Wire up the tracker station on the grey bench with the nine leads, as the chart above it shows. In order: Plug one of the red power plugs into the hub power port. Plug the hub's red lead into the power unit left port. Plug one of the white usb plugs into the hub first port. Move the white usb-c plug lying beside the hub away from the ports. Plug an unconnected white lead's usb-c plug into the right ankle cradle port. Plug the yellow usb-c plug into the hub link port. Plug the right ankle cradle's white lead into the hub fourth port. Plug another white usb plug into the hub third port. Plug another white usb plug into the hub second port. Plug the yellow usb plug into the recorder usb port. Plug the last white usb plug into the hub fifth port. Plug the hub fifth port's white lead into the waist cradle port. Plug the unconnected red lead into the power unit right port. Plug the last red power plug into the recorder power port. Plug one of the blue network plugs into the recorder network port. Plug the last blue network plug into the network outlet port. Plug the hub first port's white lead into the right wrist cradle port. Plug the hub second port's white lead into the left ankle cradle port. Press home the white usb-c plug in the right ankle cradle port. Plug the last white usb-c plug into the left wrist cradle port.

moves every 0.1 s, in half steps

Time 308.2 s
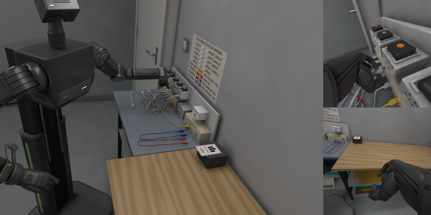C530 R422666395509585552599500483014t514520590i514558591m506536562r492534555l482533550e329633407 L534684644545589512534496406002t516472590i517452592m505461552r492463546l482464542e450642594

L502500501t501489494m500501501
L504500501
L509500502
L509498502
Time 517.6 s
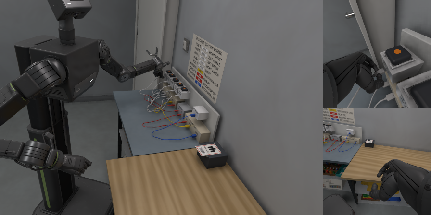C530 R442666416500585553600500501011t514522591i515556591m505536562r492534555l482533550e350637416 L523680682543590510536493407003t517472590i516452592m506462553r491463547l481465543e454647608

hold
Lt501480488i504518487r500500499
Lt501485492i503514491m500500499l500499499
Lt500489494i502510494
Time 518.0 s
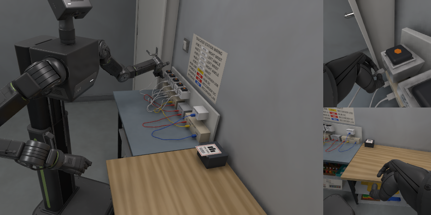C530 R443666416500585553600500501011t514522591i515556591m505536562r492534555l482533550e350637416 L523680682542590509535493407002t517472591i515452592m506462553r491463547l481465543e453647608

hold
L497500500500502497500l501500500
L497500500501514496500
L497498500503526492500
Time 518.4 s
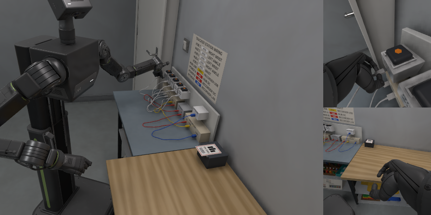C530 R443666416500585553600500501011t514522591i515556591m505536562r492534555l482533550e350637416 L523681682543590508533492406003t516473590i516452592m506462552r491463546l481464542e453648608

L497498500502524494500
hold
L502498501
L503498502501502498500
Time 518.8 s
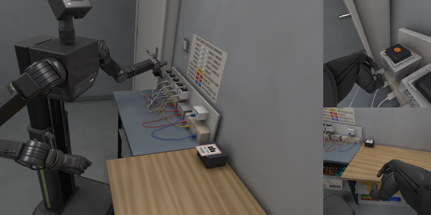C530 R442666416500585553600500501011t514522591i515556591m505536562r492534555l482533550e350637415 L523681682546589504523493403003t516473590i516452592m506462552r491463546l481464542e450649609

L506498502
L506498502
Lt501487493i502513492m500500501l500501501
L504498501500498500500t502484492i503515490r500500501
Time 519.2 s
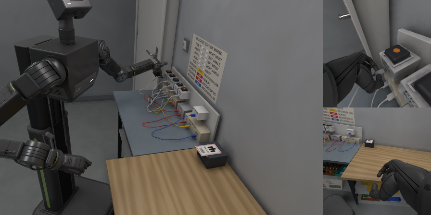C530 R442666416500585553600499501011t514522591i515556591m505536562r492534555l482533550e350637415 L524680682547588505523493403003t515473590i516452592m506462552r491463546l481465542e450648609

Lt503482490i504517488
Lt503480488i504518486
Lt504478486i505520484
Lt504477485i505521483
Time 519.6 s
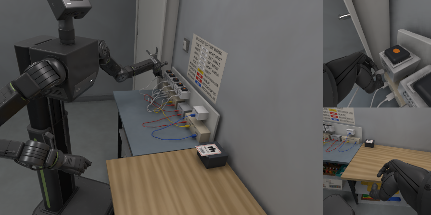C530 R442666416500585553600499501011t514522591i515556591m505536562r492534555l482533550e350637415 L524680682547588505524493403003t515473590i515452592m506462553r491463547l481465543e451648609

hold
L500500497500492500500
L498500496500486500500
L498500496500486500500
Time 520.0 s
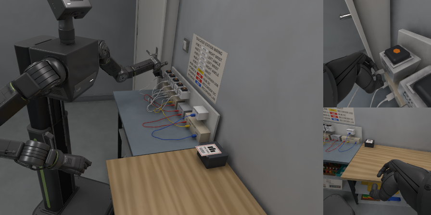C530 R442666416500585553600499501011t514522591i515556591m505536562r492534555l482533550e350637416 L524680682546588506527493404003t515472590i516452592m506462553r491463547l481465543e451648609

L500500497500490500500
L501500498
L503500500500496500500
L504500501500496500500
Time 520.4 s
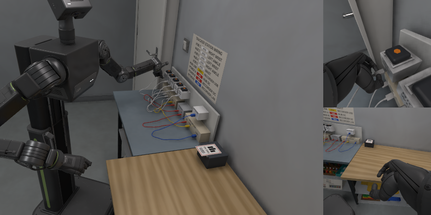C530 R442666416500585553600499501011t514522591i515556591m505536562r492534555l482533550e350637416 L524680682546588508531493405003t515472590i516452592m506462553r491463547l481465543e452649608

L506500502500494500500
hold
hold
hold
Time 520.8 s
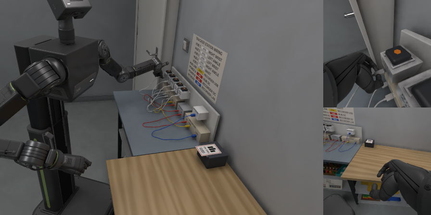C530 R442666416500585553600499501011t514522591i515556591m505536562r492534555l482533550e350637415 L524680682546588509533493406002t514472590i516452592m506462553r491463547l481465543e453648608

hold
L500498500500502500500
L496498499500506500500
hold
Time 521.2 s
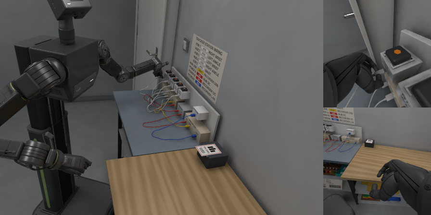C530 R442666416500585553600499501011t514522591i515556591m505536562r492534555l482533550e350637415 L524680682546588509532493406002t515472590i516452592m506462553r491463547l481465543e452648608

hold
L499500502t503481488i504518486r500500499
L500500503t502485492i503514490m500500499l500499499
L503500502500498500500t502489495i502511493
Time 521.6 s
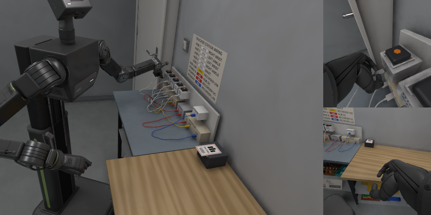C530 R442666416500585553600500500011t514522591i515556591m505536562r492534555l482533550e350637416 L524680682546588508531493405003t515472590i515452592m506462552r491464547l481465542e452648608

L506498502500496500500
Lt503487493i503513491l501500500
L504498501t503484491i503515489
L504498501500498500500t504482490i504517488m500500501
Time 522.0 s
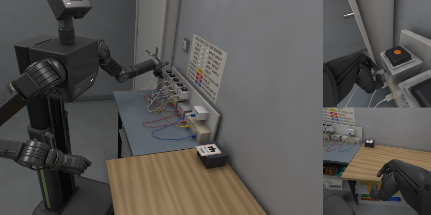C530 R442666416500585553600499501011t514522591i515556591m505536562r492534555l482533550e350637415 L524680682546588509532493406003t514473590i515452592m506462552r491464546l481464542e453648608

Lt504480488i505519486
Lt504478486i505520484
Lt505477485i506521482
L503500500t505476484
L502500501500498500500i506522481
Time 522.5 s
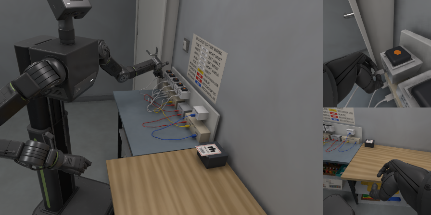C530 R442666416500585553600499501011t514522591i515556591m505536562r492534555l482533550e350637415 L524680682546588509533493406003t514472590i515452592m506462553r491464546l482464542e453648608

L500500500500496500500
L502500501500494500500t505476483
L503500500500494500500
L504500501500494500500
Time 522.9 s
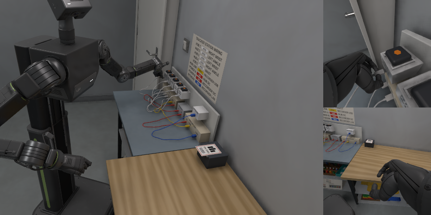C530 R442666416500585553600499501011t514522591i515556591m505536562r492534555l482533550e350637416 L524680682546588510535493406003t514472590i515452592m506462553r491464546l482464542e453648608

L507500500500492500500
L509498502500492500500
L510498503500492500500
hold
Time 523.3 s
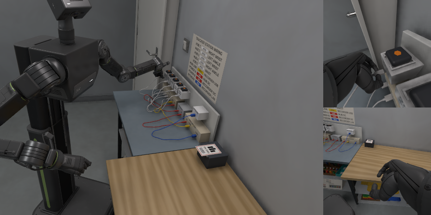C530 R442666416500585553600499501011t514522591i515556591m505536562r492534555l482533550e350637415 L524680682545588512539493408002t514472590i515452592m506462553r491464546l482464542e455648607

hold
hold
hold
L509500502500498500500t506475482i506524479
L510500503500496500500i506524478
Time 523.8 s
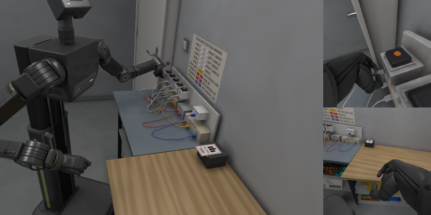C530 R442666416500585553600499501011t514522591i515556591m505536562r492534555l482533550e350637415 L524680682545589513540493409002t513472590i515451592m506462553r491464546l482464542e455647607

L513500502500494500500
L515500504500492500500
L515500504500492500500i506524478
L515500504500492500500
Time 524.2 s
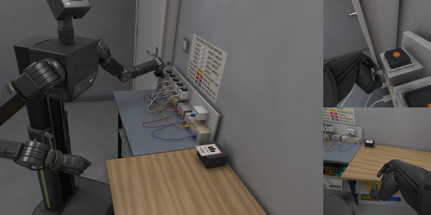C530 R442666416500585553600499501011t514522591i515556591m505536562r492534555l482533550e350637415 L525680682544589514544493410002t512472590i515451592m506462553r491464546l482464542e457647607

hold
hold
hold
hold
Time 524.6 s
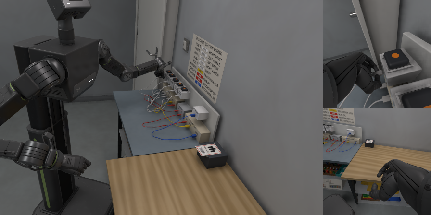C530 R442666416500585553600499501011t514522591i515556591m505536562r492534555l482533550e350637415 L525680682544589515545493411002t511471590i515451592m506462553r491464546l482464542e458646607

hold
L503502502500504500500
L499500502500508500500t508481488i505519485
L497502500500512500500t503493497i501508496
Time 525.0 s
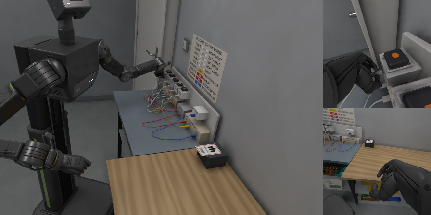C530 R442666416500585553600499500011t514522591i515556591m505536562r492534555l482533550e350637416 L525680682544588514543493410002t511472590i515452592m506462553r491464546l482464542e458646607

L496502499500514500500t500501500i500499500
L496502499498514499500
L494502498498512499500t500502500i500498500
Lt500502500i500497500
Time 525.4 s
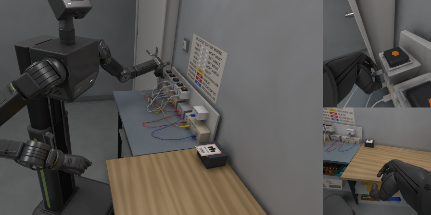C530 R443666416500585553600500500011t514522591i515556591m505536562r492534555l482533550e350637416 L525680682546588511537492407005t511474590i515450592m506462553r491464546l482464542e455647607

L497498498500506500500t500504500i499494500m500500501r500501501l500501501
L495500496504504501500t502503500i499496499m500501505r500503503l500500503e485504504
L495504496507504498500t503501500m500502506r500501503l501503504
L495506496510504497500t503499500m500501506r500499505l500501503
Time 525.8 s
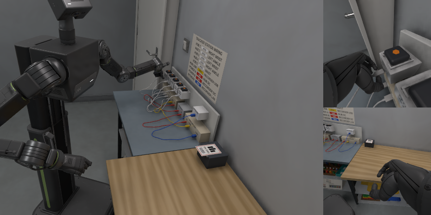C530 R443666416500585553600500501011t514522591i515556591m505536562r492534555l482533550e350637416 L524681682546588512535494406009t513477590i514445592m506464558r491465550l482467545e453648608

L495506496510504497500m500500505r500500505
L495504496r500500503l501501502
Lr500500502l501501503
Lr500500501
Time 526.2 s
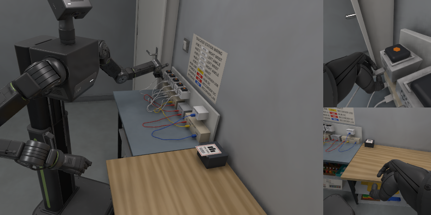C530 R442666416500585553600500501011t514522591i515556591m505536562r492534555l482533550e350637415 L524682682547587514533497406009t514476590i514445592m506463562r492465554l482467548e451650607

Lt500498500i500503500r500501502l500500502
Lt501496500i501505500
hold
Lt500497500i500505500
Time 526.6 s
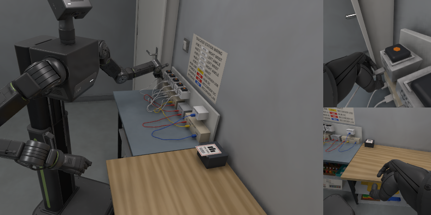C530 R442666416500585553600500501011t514522591i515556591m505536562r492534555l482533550e350637415 L524682682547587514533497406004t515473590i515449592m506463562r492466555l482467550e451650607

Lt500503500i500505500
Lt500498499i501504498
Lt502488493i503511492m500500498r500500498l500499498
Lt503478487i504517486m500500497l501500498
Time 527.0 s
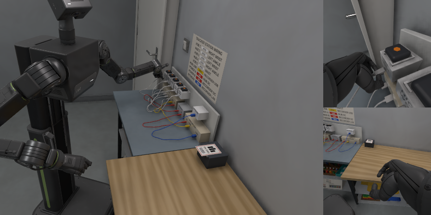C530 R442666416500585553600500501011t514522591i515556591m505536562r492534555l482533550e350637415 L524682682547587514533497406001t515472589i516453590m506463561r492466554l482467549e451650607

Lt503478486i504518486r500500497l501500498
Lt503478486i504519487m500500497l501500498
Lt503478486r500500498
Lm500500497r500500498l500500498
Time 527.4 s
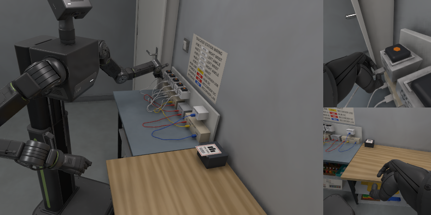C530 R442666416500585553600500501011t514522591i515556591m505536562r492534555l482533550e350637415 L524682682547587514533497406001t515471590i516453590m506463557r492466552l483467546e451650607

Li504520486r500500498l500500498
hold
Lm500500498r500500498l500499498
L500498500497500500500t504476483i505521484m500500498r500499498
L499498502493500502500t504475481i505522482m500500498
L500496503486500505500m500499498r500499498l500499499
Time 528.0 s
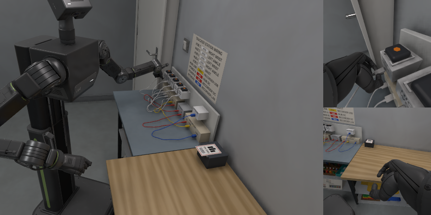C530 R442666416500585553600500501011t514522591i515556591m505536562r492534555l482533550e350637415 L524682682547588513533497406000t515471590i516453591m506463554r492466549l482466544e451649607

L500494503482498507500
L503494502482496507500
L506494502486492505500
L509496502489490502500r500499499
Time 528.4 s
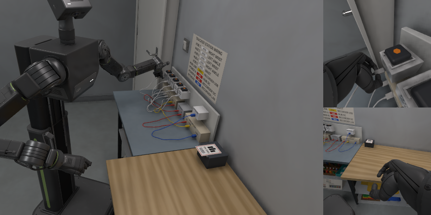C530 R442666416500585553600499501011t514522591i515556591m505536562r492534555l482533550e350637415 L524681682544590506535490407001t513471590i516453591m506462553r492465547l482465543e454646609

L510498503492490501500
L512498504494488501500
L513498502499490502500
L513500502503490502500
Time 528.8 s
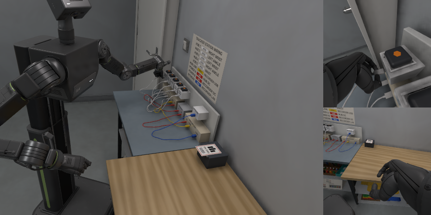C530 R442666416500585553600499501011t514522591i515556591m505536562r492534555l482533550e350637415 L524681682543590506541486410000t511470590i516452591m506462552r492464547l482465543e458644609

L516500502506492502500
L516500502506494502500
L514500501504496501500t508475481i506525480
hold
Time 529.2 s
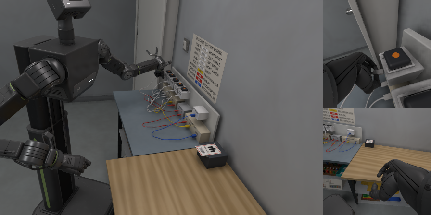C530 R442666417500585553600499501011t514522591i515556591m505536562r492534555l482533550e350637415 L525681683542590510544489411000t510469588i516452591m506462552r492464547l482465543e459643609

hold
hold
L508500496502498497500
L506500495504496495500
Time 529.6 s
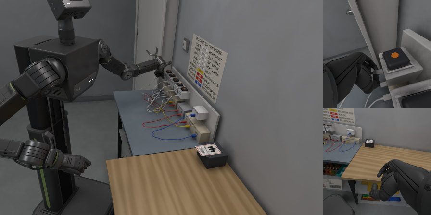C530 R442666417500585553600499501011t514522591i515556591m505536562r492534555l482533550e350637416 L525681683542590511545490411000t509468588i516452591m506462552r492464547l482465543e459644609

L506500492
L509500492
L510498493503498500500
hold
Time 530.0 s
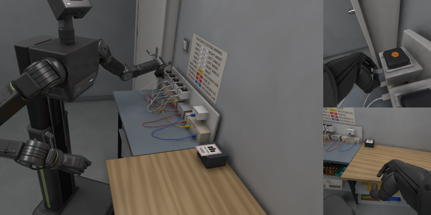C530 R442666417500585553600499501011t514522591i515556591m505536562r492534555l482533550e350637416 L526681682543589513547490412000t510468588i515451591m506462552r492464547l482465543e459645608

hold
L508498496500500500500
Lt509477483i507527478
hold
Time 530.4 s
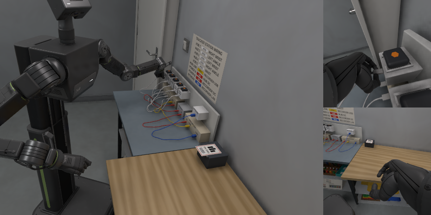C530 R442666417500585553600499501011t514522591i515556591m505536562r492534555l482533550e350637415 L526681682543589513547490413000t510468588i515451591m506462552r492464547l482465543e459645608

hold
L504500498500506500500
L500500497500512500500
L497500498500516500500
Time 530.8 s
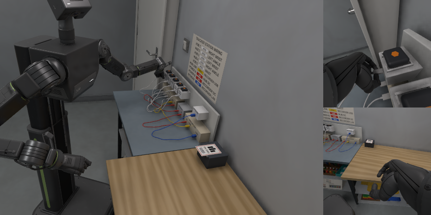C530 R442666417500585553600499501011t514522591i515556591m505536562r492534555l482533550e350637415 L526681682543589512545490411000t511468588i515451591m506462552r492464547l482465543e459645608

L497498498500516500500
L497498498500512500500
hold
hold
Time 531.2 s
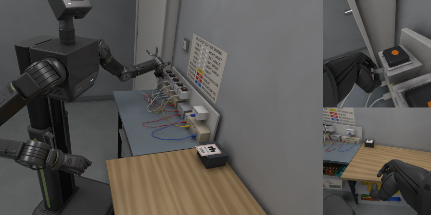C530 R442666417500585553600500500011t514522591i515556591m505536562r492534555l482533550e350637416 L525681682544589509540490409000t512468588i515451591m506462552r492464547l482465543e456646608

hold
hold
L498498496
hold
L495498496
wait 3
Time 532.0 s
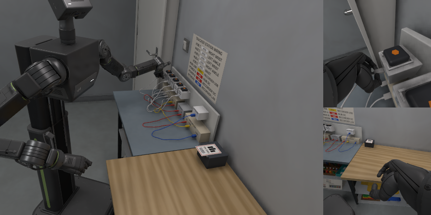C530 R443666417500585553600500501011t514522591i515556591m505536562r492534555l482533550e350637415 L525681682544590509539490409000t512468589i515451591m506462552r492464547l482465543e456646608

L500498497t505481487i505522485
L501498498t502493496i502509496
Lt500501500i500500501
Lt500501500i500499500
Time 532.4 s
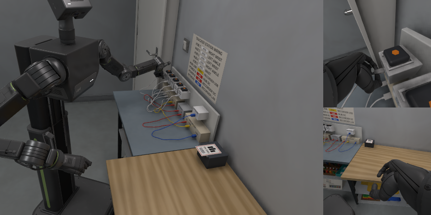C530 R442666417500585553600499501011t514522591i515556591m505536562r492534555l482533550e350637415 L525681682544589509539490409002t512470589i516450593m506462552r492464547l482465543e456646608

Lt500501499i499499499
Lt500501499i499499499
L498494499t500505500i499495499m500500502r500501501l500500501
L492486497501502498500t501507501i499494499m500501505r500503503l501502502
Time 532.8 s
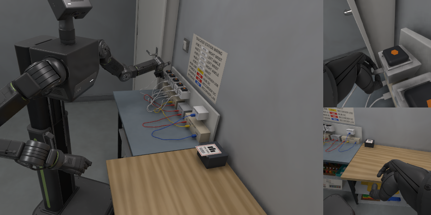C530 R443666416500585553600500501011t514522591i515556591m505536562r492534555l482533550e350637415 L525681682544589509539490409005t512473589i515447592m506462553r492465547l482465543e456646608

L480468493503506500500t502506502m500502506r500501505l500502504
L464454488504514498500t502502501i500499500m500501506r500501504l500501503
L440450477506530495500m500500505
L417452468509548492500r500499503l500500501
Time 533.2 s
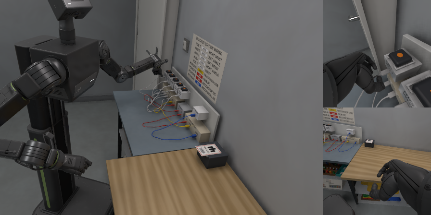C530 R443666416500585553600500501011t514522591i515556591m505536562r492534555l482533550e350637415 L520675679546589507530491405011t514477590i514443591m506464561r492467552l482467547e450649608

L400460457511562488500r500499503l500500501e350548487
L393468450514570488500l500500501e337538480
L395476436514568488500l501500501e342530471
L404482425513562490500r500501501l501500501e355520464
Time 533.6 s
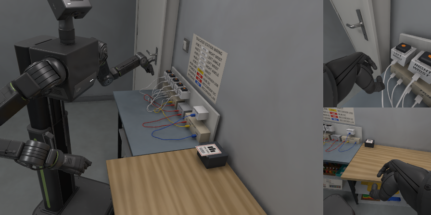C530 R442666416500585553600500501011t514522591i515556591m505536562r492534555l482533550e350637415 L505670671552586496496497400011t514477590i514444591m506464562r492466555l482467548e427656606

L415490414508552493500l500500501
L424496405504544495500l500500502
L430502400501538498500
L435504396500536500500
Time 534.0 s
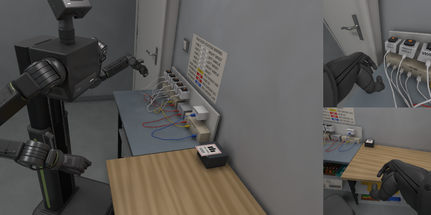C530 R442666416500585553600500501011t514522591i515556591m505536562r492534555l482533550e350637415 L494670658552585487475501403011t514477590i514444591m506464562r492467555l482467550e409658598

L438506393498534499500
L441506396498534499500
L450506410497528500500
L463504432497522500500
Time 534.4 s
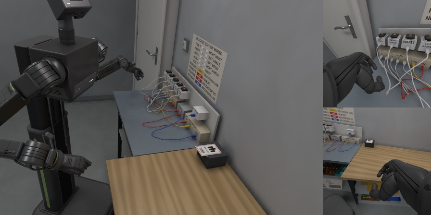C530 R442666416500585553600499501011t514522591i515556591m505536562r492534555l482533550e350637415 L484670641548585478458501409011t514477590i514444591m506464562r492467555l482467550e396658589

L477502458
hold
hold
L500502497500502500500
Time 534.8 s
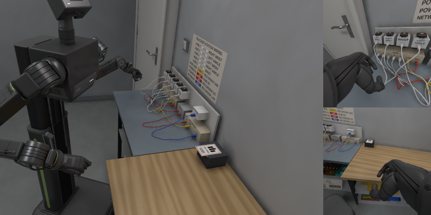C530 R442666416500585553600499501011t514522591i515556591m505536562r492534555l482533550e350637416 L482671637547585476454500411011t514477590i514444591m506464562r492467555l482467550e392657586

hold
hold
hold
hold
